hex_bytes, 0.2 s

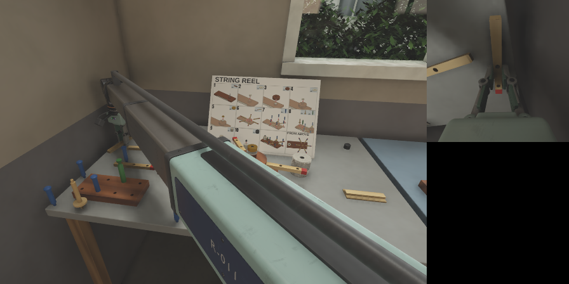R -381 477 866, 0 100 1, -93 0 38, 15. Base. Camera 494, 0 49 87, 100 0 0

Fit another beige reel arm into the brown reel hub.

7FA7F0760800800800EA8800800800
